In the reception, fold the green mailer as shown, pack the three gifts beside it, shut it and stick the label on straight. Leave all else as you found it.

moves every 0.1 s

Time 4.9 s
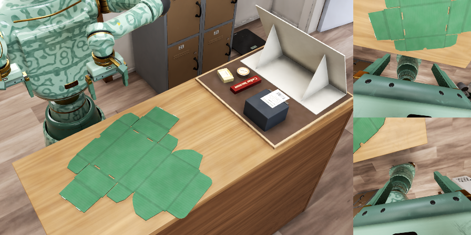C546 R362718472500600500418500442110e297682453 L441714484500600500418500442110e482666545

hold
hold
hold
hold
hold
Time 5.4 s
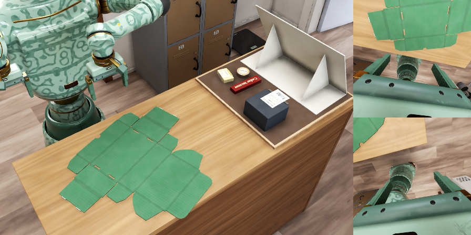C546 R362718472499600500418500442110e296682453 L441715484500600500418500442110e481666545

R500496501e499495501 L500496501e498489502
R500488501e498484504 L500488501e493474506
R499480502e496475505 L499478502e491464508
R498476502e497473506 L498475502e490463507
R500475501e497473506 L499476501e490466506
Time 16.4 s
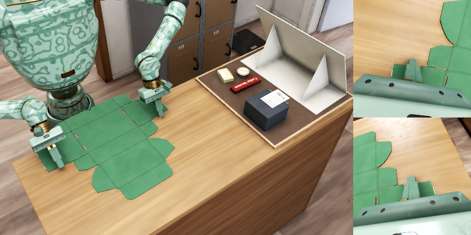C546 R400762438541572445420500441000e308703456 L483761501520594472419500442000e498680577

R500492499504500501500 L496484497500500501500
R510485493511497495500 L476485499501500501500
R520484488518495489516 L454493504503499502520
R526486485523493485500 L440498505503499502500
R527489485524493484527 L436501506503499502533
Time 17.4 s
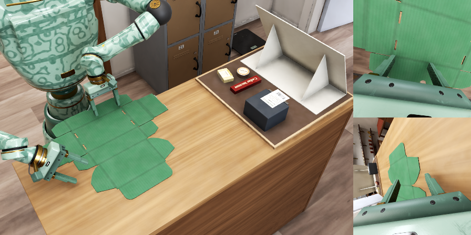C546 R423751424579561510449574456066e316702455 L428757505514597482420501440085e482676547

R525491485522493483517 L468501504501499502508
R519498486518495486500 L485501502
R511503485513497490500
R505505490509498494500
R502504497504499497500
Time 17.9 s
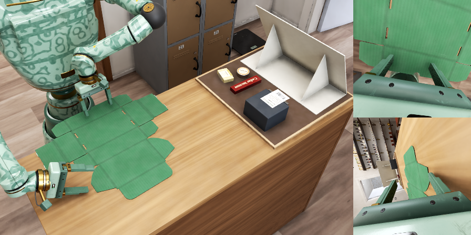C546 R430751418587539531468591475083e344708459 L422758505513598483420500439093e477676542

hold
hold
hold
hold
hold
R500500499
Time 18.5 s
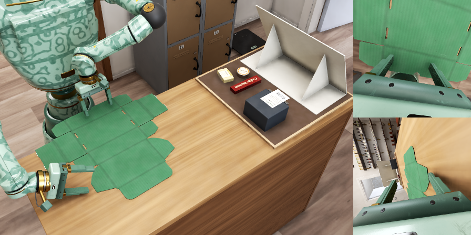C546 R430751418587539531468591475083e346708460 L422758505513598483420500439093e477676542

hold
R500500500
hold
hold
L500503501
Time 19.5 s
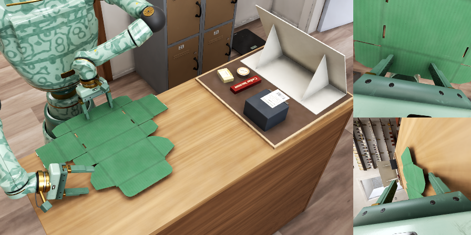C546 R430751418587539531468591475083e347707460 L422762505513598483420500440093e477680542

R505499505501500500500 L500505501
R510499509501501499500e497510504
R514499514502501498500e498514506
R517499516502500498500e500513507
R516499515501500498500e502509505 L500496500
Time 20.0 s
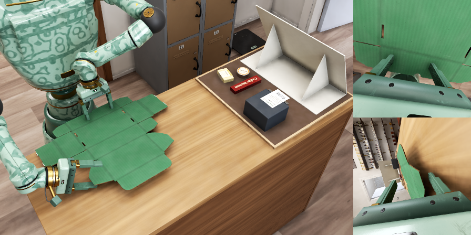C546 R436751423588536531470593477083e346712462 L422763505513598483420500440093e477681542

R512498511501501498500e501507503 L500491500
R506498506e501503502 L501487498497500498500
Re501501500 L504487495494500495500
L509491488487500490500
L513496482480499485500
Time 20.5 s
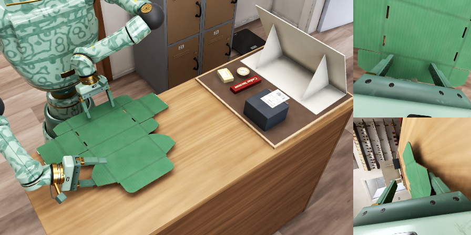C546 R440751426589535531471593478083e346714463 L426758501523592470420500440093e476676540

L515497480476500483500e484504487
L515497479475500482500e489522492
L515497479475500482500e495541500
L515498481477500483500e498549507
L511503487483500487500e499541509
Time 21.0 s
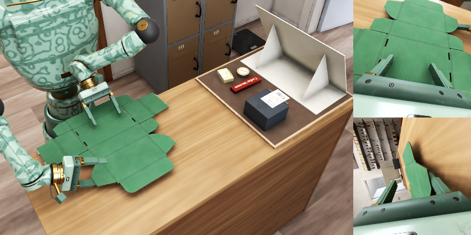C546 R439751426589535531471593478083e346714463 L433757491548561436420500440093e471690538

L506508493490500493500e497529507
R498498502497499497500 L502511498496500497500e498520506
R496496503495498494487 L501511500e499515505
R495495503494498492500 L500509501500500500500
R496496503493498491469
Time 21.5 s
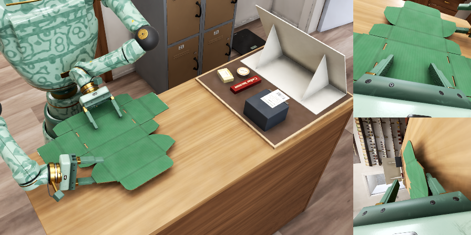C546 R438749427591529531480593470056e343716464 L434759489551552432420501440093e470700541

R496496503493499491500
R497496503494499493500
R498497502496499496500
hold
hold
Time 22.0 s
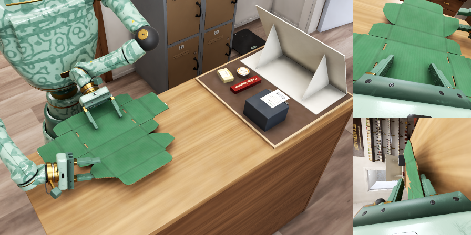C546 R437748428592523530489592463044e340720465 L434759489551552432420501440093e470700541

R497494504495495496500
R494487508489489491491
R492482511484485489500e510498501
R491479514481482488487e510496500
R489480516479481490500e505494497
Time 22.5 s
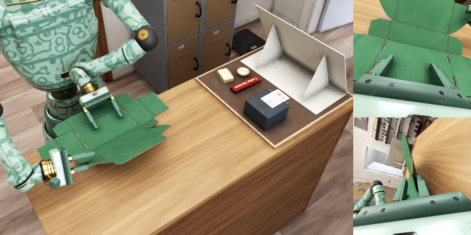C546 R432740433586518547516579441025e342719465 L434759489551552431420501440093e470700541

R488481518477481493497e498492495
R486482518476481495500e493493494
R485483519476482496500e488495494
R484486520475483497500
R484488521474485498500
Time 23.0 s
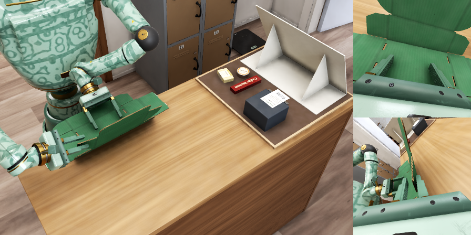C546 R424732443570538561544544422022e337716462 L434759489551552431420501440093e470700541

R483491522473487498500
R482493522473489498500
R482496523472491497500
R482499524472491494500
R481502525473492491500
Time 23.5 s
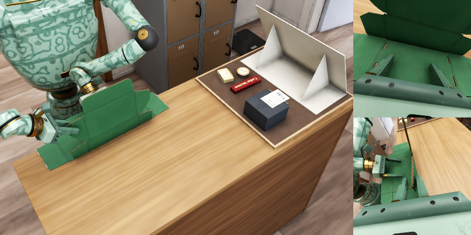C546 R414729456564562546560497420022e322719463 L434759489551552432420501440093e470700541

R480505526474494489500
R480508526474495487500
R481511525474495486500e468529534
R482515523475494485500e470531542
R484518522476495485500e472530549
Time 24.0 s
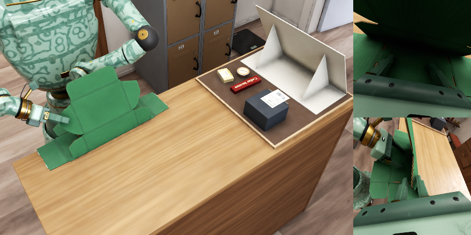C546 R405734468575561524560450437022e304733479 L434759489551552432420501440093e470700541

R486518518479496487500e476526550
R489515513483497490500
R495510507490499494500
R500503501498499499500
R506495495507499505500
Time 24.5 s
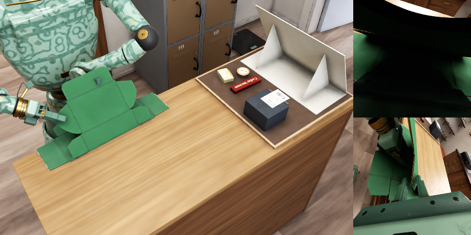C546 R400740473583554514554429455022e296741496 L434759489551552432420501440093e470700541

R511489489514499510500
R515484482519499514500e526473446
R517481478523499517500e534467444
R519482476525499517500e537465451
R520485475526499516500e539467461
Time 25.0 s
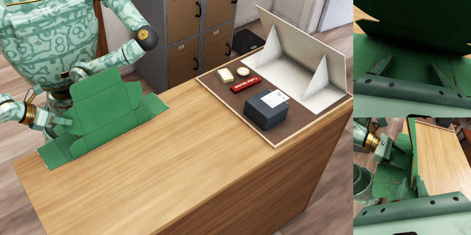C546 R409732463566565539569469435022e310727470 L434759489551552432420501440093e470700541

R520489476527499512500
R519492476528501509500
R518496477529503506500
R518499478529505504500
R518502479529507502500
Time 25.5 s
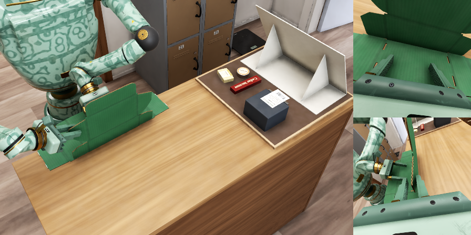C546 R418729450560545566567517428022e330715461 L434759489551552432420501440093e470700541

R517504480528509501500
R516506480528511500500e527501507
R512507480526513499500e525507510
R499507478521513498500e512510509
R484507475515512499500e498510506
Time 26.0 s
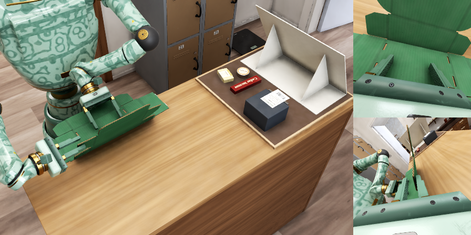C546 R423731441573515567554547430022e343716463 L434759489551552432420501440093e470700541

R475508476512511503500e487511504
R474511479511510509497e481511503
R481515487510509517500
R489519494510508524492
R493521498511508527500
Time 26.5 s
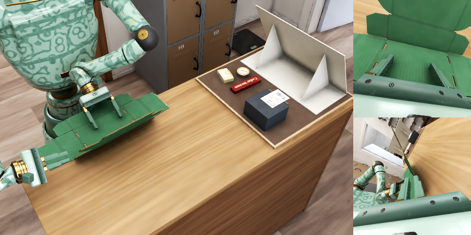C546 R412739432580524555523573435011e334720464 L434759489551552432420501440093e470700541

R494522499511508527497
R497523501511507527500
R500523503511507527494
R504525506511507527500
R507526507511507527500
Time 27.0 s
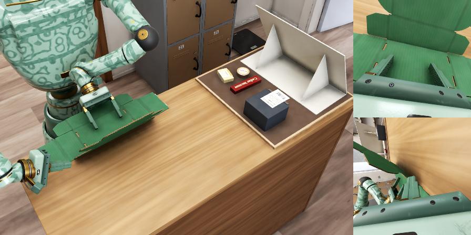C546 R411752434568552552473584452000e330719463 L434759489551552432420501440093e470700541

R509523507510507524500
R508518507507505519500
R505511504504503511500
hold
hold
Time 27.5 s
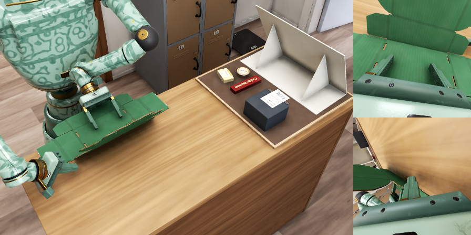C546 R414758436558562553451579462000e336716462 L434759489551552432420501440093e470700541

R500500500
R501500501
R508501506
R514502511500501500500
R508502516
R497499518500501500500
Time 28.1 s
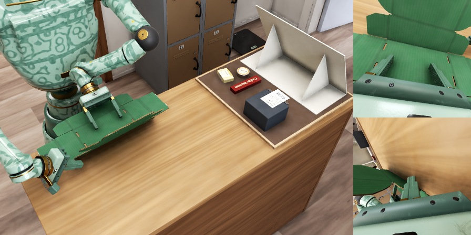C546 R417759440559562552451579462000e335719464 L434759489551552432420501440093e470700541

R487497519
R483496519
R485495523
R490493526
R499493529
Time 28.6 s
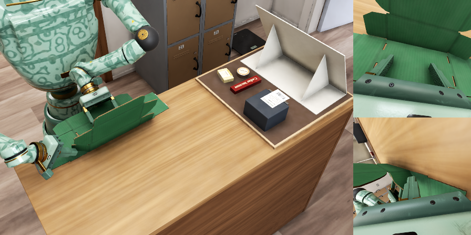C546 R410756452559562551451579462000e320724467 L434759489551552432420501440093e470700541

R508493530
R514496526
R516498519
R511500511
R502500502
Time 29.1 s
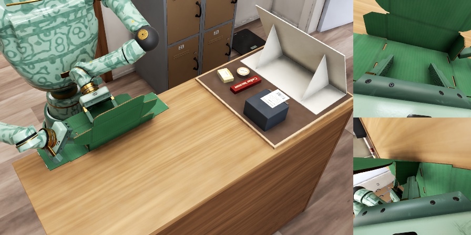C546 R416754464559562552451579462000e320727469 L434759489551552432420501440093e470700541

R491500493
R480500484
R465501472
R454501469500501500500 L501507502
R454500493499503498500 L502501503504499504500e507501507
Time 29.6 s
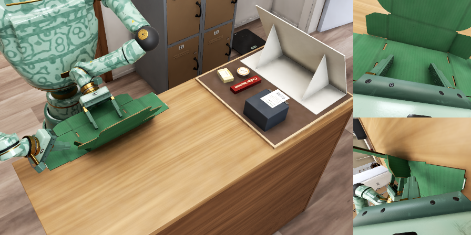C546 R402754454560561551451579463000e310723467 L434759489551552432420501440093e470700541

R461500525498505497500e446503523 L503495504506499506500e513501512
R471500551498506496500e443505533 L506492500512500510500e518495515
R478500564498507495500e445502537 L507493495518500514500e520485513
R480500568498507495500e449498540 L508497491522500517500
R482501567498507494500e455496542 L508501489524501518500
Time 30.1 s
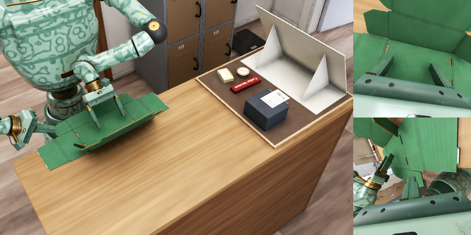C546 R387754475569559542452581465000e281724484 L437757488541573446420500440093e479695547

R491506561498507494500e468503544 L508502489525501518500
R501513551498508493500 L508503490523500517500
R512520537498509494500 L505507493516500513500
R520524523498508495500 L502511497508500507500
R521523514498505497500 L501513500
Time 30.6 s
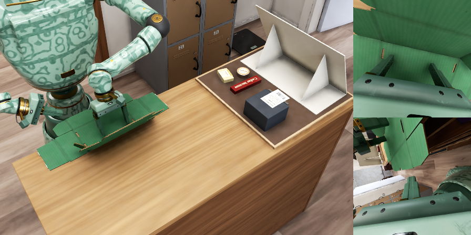C546 R388762503581551527457585468000e274732508 L441760483516597479420500440093e480691547

R517518508498503499500 L500511500
R509510503 L500510501
hold
hold
hold
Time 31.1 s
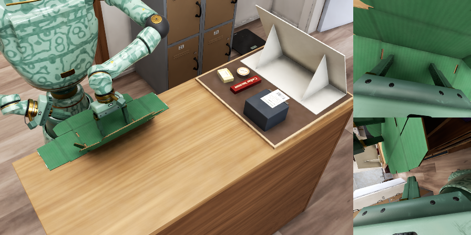C546 R392767505583551524457584468000e278737513 L441761483516596479420500440093e480692547

R504500495
R508501490501500499500e508505495
R509501488e509505494
R508500489500499500500e508504492
R505494493500498501500
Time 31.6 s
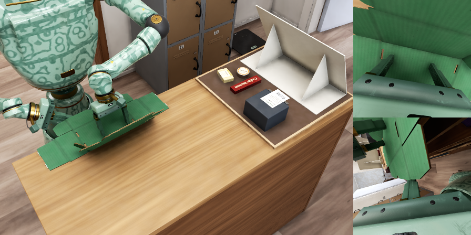C546 R395767501583550525458585468000e281738510 L441761483516596479420500440093e480692547

R504487494500498502500
R504482494500498503500 L499510501
R506479494500497503500
R508476491501496504500
R511475488501495504500
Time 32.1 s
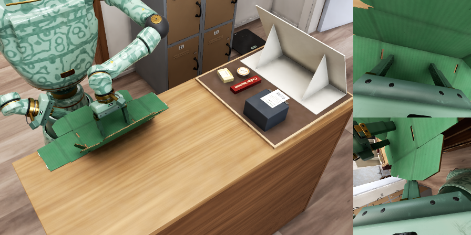C546 R396758499578555530455582466000e284736498 L441761483517596479421500439093e480692547

R514478485500495505500
R516481482500496505500e526497470
R518487479500498504500
R519493478499499504500
R518499478498499504500
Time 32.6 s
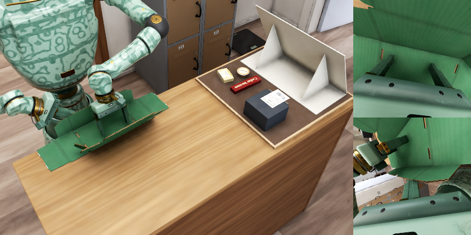C546 R403750490571561535451579463000e297734483 L441761483517596479421500439093e480692547

R517504478497500503500
R514508480498501502500
R511509485498501502500
R507506490
R502502496
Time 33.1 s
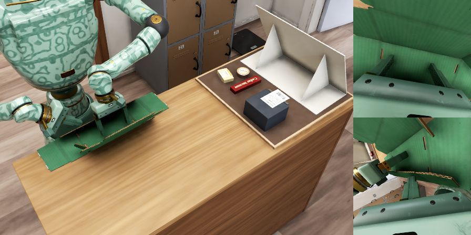C546 R410753482568566533447575460000e305734479 L441761483517596479421500439093e480692547

R495496505500500499500
R488493514501500498500e484501508
R477498521502501497500e472502517
R470505522502501497500e462500522
R468510515501501497500
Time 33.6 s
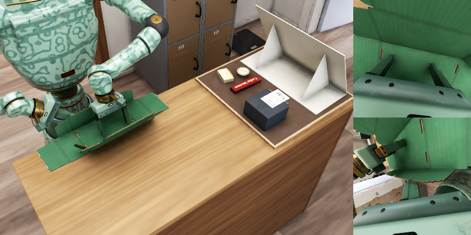C546 R402752489571562534450578461000e294734485 L441761483516596479421500439093e480692547

R469513505500502497500
R473514493500502498500
R478512484
R485509478500501500500
R492506477499501500500
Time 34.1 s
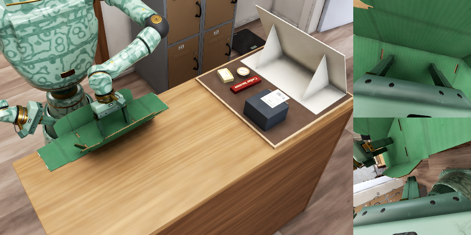C546 R388758485574560532452579463000e280728491 L441761483517596479421500439093e480692547

R501502477
R510498477
R518496479e521508489
R523495482
R528495489
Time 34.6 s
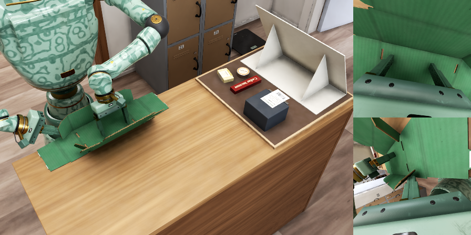C546 R394757474573560531451579462000e288730485 L441761483517596479421500439093e480692547

R532494496
R529496504
R523498507500501499500
R512500505
R503500501
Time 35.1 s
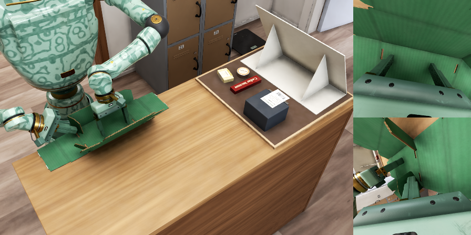C546 R407756475574560531452579462000e299734482 L441761483517596479421500439093e480691547

R491500493
R478501483
R462502470e473485500
R452502467499501500500e465483504
R458508498496507497500e456490526
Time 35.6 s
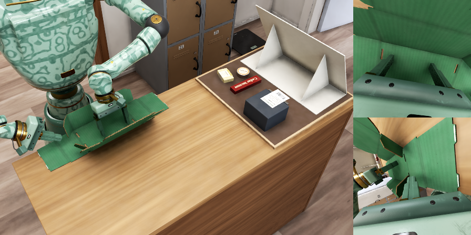C546 R392756464574560530451579463000e288728482 L441761483516596479421500439093e480692547

R473513533493512494500e454500550
R485511542492512495500e466505553
R493507533495509496500
R498504517498505498500
R500502505
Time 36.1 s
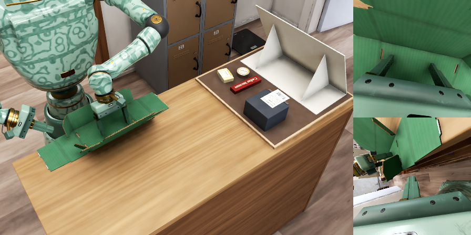C546 R383760480582556510451579463000e272729504 L441761483517596479421500439093e480692547

R501501500500500500500
hold
R501502500
R504509499499501499500
R508516496498502499500
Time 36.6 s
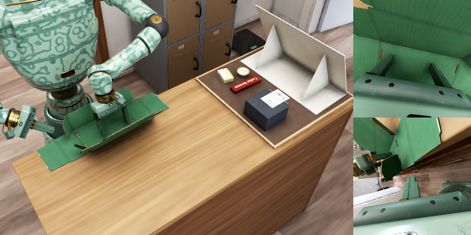C546 R384762480583555509452579462000e273731505 L441761483517596479421500439093e480692547

R512519492498503499500
R514516489498504498500
R513510488498504498500
R510503489498503499500
R505494491498503499500
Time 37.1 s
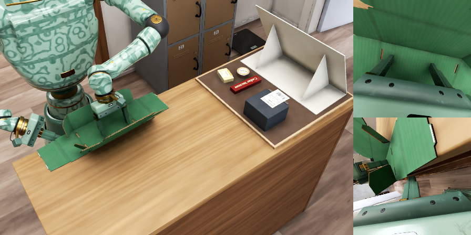C546 R391769475585553502452579462000e280737508 L441761483517596479421500439093e480692547

R500487495499503499500
R498480498499502499500e497497500
R500474499e498497495
R506472502501498501500e502497487
R513473505502496502500
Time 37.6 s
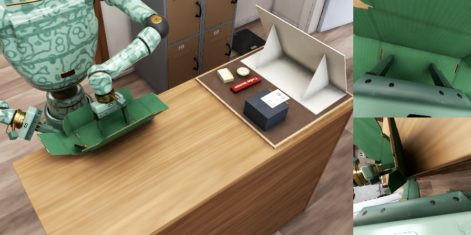C546 R391759474585552500452579462000e280736505 L441761483517596479421500439093e480692547

R520477510503494502500
R524482513505492502500
R524489513505492503500
R521494511504493503500
R514497507
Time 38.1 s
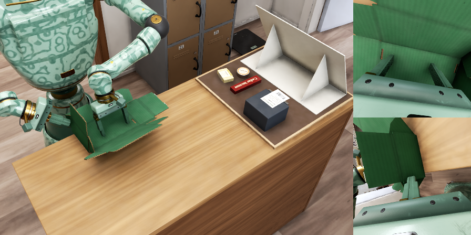C546 R401751480581557513451578462000e290737493 L441761483517596479421500439093e480692547

R506498502
R496497495502498500500e497496496
R485497489503496501500e488488491
R467496488502496503500e471476492
R456492492500496506500 L499509502
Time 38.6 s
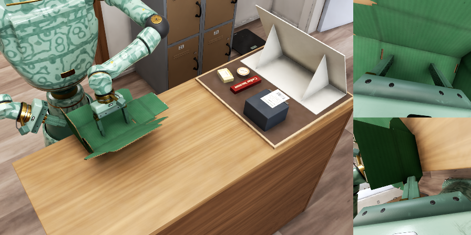C546 R397750478579559520451578461000e285731489 L441761483516596479421500439093e480691547

R472477501496494513500 L499500502
R497464505492494521510e525477452 L499488503500501501492
R519467505488496524500e563496450 L502468501
R534476504485498522518e586498453 L501451502500500500475
R547483504483499521500e598483455 L507447509499500504500
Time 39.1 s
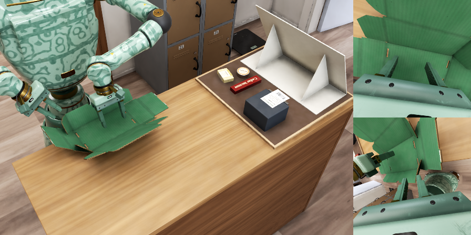C546 R395736479552584513432550447026e302722469 L441749483516596479420500440067e482684547

R557489503481500522520e606467463 L519453520497500511473
R563495503480500522500e606459479 L534468530495501518500
R563502504480501521521e598459498 L545484538494502523476
R547520501485501515500e567485513 L551498537493502526500
R524544498493500506515e525523521 L554507529492503528484
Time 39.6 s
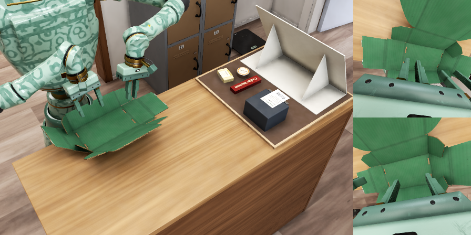C546 R424735480519597483422505438067e353705462 L456734497487595471423472442016e499683582

R508557496498500501500e498543523 L554517513490504527500
R502555495500500499510e490540521 L555525497488504525500
R501543497e490529516 L546534482489504522500
R500528499 L529542469491504519500
R499517499 L511538467494503514500
